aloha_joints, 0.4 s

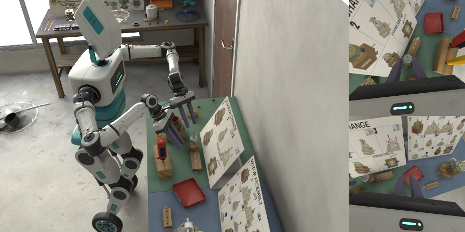R joints 91 64 -74 116 -110 89 59, 525 -314 278, 52 -8 -85, -16 -99 0, 20. L joints 88 19 -89 95 -108 64 34, 536 -52 181, 36 -36 -86, -71 -71 0, 36. Torso joints 350. Base. Camera 777 -1526 1456, -17 76 -63, 98 18 -4
[1.538, 0.337, -1.561, 1.652, -1.888, 1.123, 0.593, 0.28, 1.582, 1.120, -1.295, 2.026, -1.916, 1.548, 1.022, 0.16, 0.350, 0.000, 0.000, 0.000]

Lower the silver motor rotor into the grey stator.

[1.478, 0.276, -1.592, 1.550, -1.936, 1.064, 0.569, 0.28, 1.582, 1.120, -1.295, 2.026, -1.916, 1.549, 1.023, 0.16, 0.350, 0.000, 0.000, 0.000]
